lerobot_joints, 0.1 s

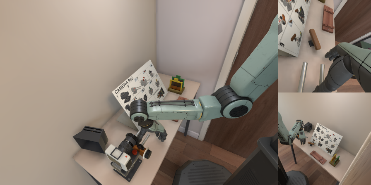R joints -88 12 83 -9 -110 149, 132 434 69, -15 29 -94, 43 -84 -33, 115, tips 20 -11 148, 27 125 149, 5 126 149, -16 127 145. Torso joints 814. Base. Camera -256 440 704, 78 3 -63, -4 -99 -10
{"j1.pos": -88.1, "j2.pos": 11.7, "j3.pos": 82.5, "j4.pos": -8.9, "j5.pos": -109.9, "j6.pos": 149.2, "grip.pos": 100, "thumb_x.pos": 19.6, "thumb_y.pos": -11.4, "thumb_z.pos": 147.7, "index_x.pos": 27.1, "index_y.pos": 124.7, "index_z.pos": 149.2, "middle_x.pos": 4.9, "middle_y.pos": 125.7, "middle_z.pos": 149.1, "ring_x.pos": -16.2, "ring_y.pos": 126.7, "ring_z.pos": 145.2, "t1.pos": 814.4, "forward.pos": 0.0, "left.pos": 0.0, "turn_left.pos": 0.0}

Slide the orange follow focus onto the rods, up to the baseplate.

{"j1.pos": -87.6, "j2.pos": 9.3, "j3.pos": 87.9, "j4.pos": -9.4, "j5.pos": -110.5, "j6.pos": 147.5, "grip.pos": 100, "thumb_x.pos": 6.7, "thumb_y.pos": -44.7, "thumb_z.pos": 128.9, "index_x.pos": 27.2, "index_y.pos": 132.2, "index_z.pos": 145.8, "middle_x.pos": 4.9, "middle_y.pos": 131.1, "middle_z.pos": 146.8, "ring_x.pos": -16.1, "ring_y.pos": 132.1, "ring_z.pos": 142.6, "t1.pos": 814.6, "forward.pos": -0.1, "left.pos": 0.0, "turn_left.pos": 0.1}
